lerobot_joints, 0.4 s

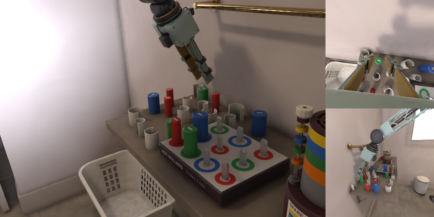R joints -2 65 56 -2 29 3, 1233 36 123, 50 0 -86, 1 -100 0, 46. Torso joints 154. Camera 635 -748 439, 44 80 -41, 86 -51 -7
{"j1.pos": -1.9, "j2.pos": 64.9, "j3.pos": 55.9, "j4.pos": -1.8, "j5.pos": 29.1, "j6.pos": 3.0, "grip.pos": 26, "t1.pos": 153.6}

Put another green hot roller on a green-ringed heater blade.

{"j1.pos": -1.9, "j2.pos": 67.8, "j3.pos": 55.8, "j4.pos": -1.7, "j5.pos": 26.3, "j6.pos": 3.0, "grip.pos": 26, "t1.pos": 153.5}
